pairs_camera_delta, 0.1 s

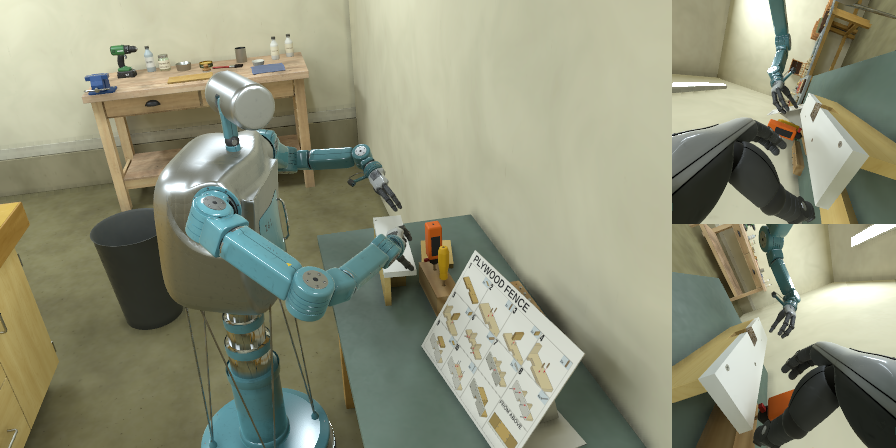R 205 82 1694, 55 47 69, -7 -80 60, 80, tips 15 -1 124, 22 94 125, 4 94 125. L 193 -58 1955, 58 82 5, 0 -6 100, 80, tips 15 1 124, 21 -94 125, 4 -94 125. Base. Camera 1055, -8 -88 -47

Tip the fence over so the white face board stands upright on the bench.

R: position x=+0 y=+0 z=+0 rotation rx=+0.1 ry=+0.1 rz=-0.1 grip=-1 thumb thumb_x=+0 thumb_y=+0 thumb_z=+0 index index_x=+0 index_y=+0 index_z=+0 middle middle_x=+0 middle_y=+0 middle_z=+0 | L: position x=+0 y=+0 z=+0 rotation rx=+0.1 ry=-0.2 rz=+0.1 grip=-1 thumb thumb_x=+0 thumb_y=+0 thumb_z=+0 index index_x=+0 index_y=+0 index_z=+0 middle middle_x=+0 middle_y=+0 middle_z=+0
